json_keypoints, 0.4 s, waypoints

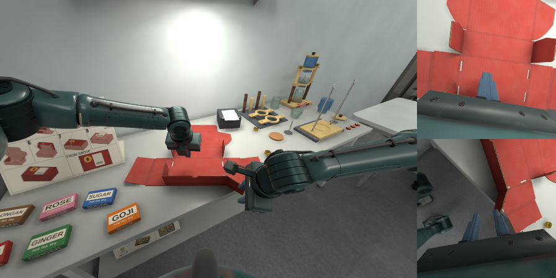R 379 -107 74, 39 19 -90, 92 -15 37, 30. L 555 69 76, 38 -3 -93, -10 -99 -1, 0. Base. Camera 116 -2 475, 80 -1 -60, -2 -100 0
{"right": {"points": [332.0, -130.0, 182.4, 355.9, -103.7, 65.1, 401.8, -111.3, 83.4]}, "left": {"points": [509.6, 72.5, 186.8, 553.7, 59.2, 75.5, 555.7, 79.1, 75.7]}, "base": [0.0, 0.0, 0.000]}

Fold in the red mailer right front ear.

{"right": {"points": [334.6, -129.2, 134.5, 357.4, -103.9, 16.7, 403.6, -106.8, 35.7]}, "left": {"points": [517.8, 66.5, 131.2, 563.2, 55.4, 20.2, 563.3, 75.4, 20.0]}, "base": [-0.1, -0.1, 0.000]}
